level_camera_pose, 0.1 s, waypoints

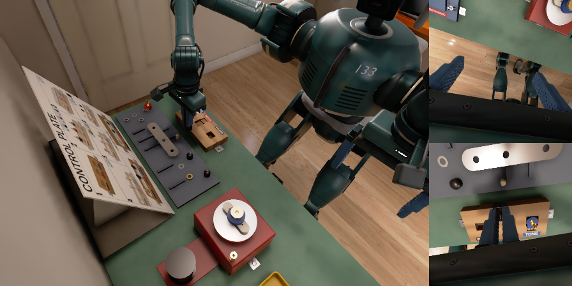R -53 600 566, -1 100 0, -67 -1 74, 8. L 275 383 230, 0 100 0, -67 0 74, 110. Base. Camera 678, 4 78 63, 100 -5 0
R487650392499600500433499574008 L569596307500600500433500574110 B500500500

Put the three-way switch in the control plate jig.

R499651390499600500430499571000 B499500500
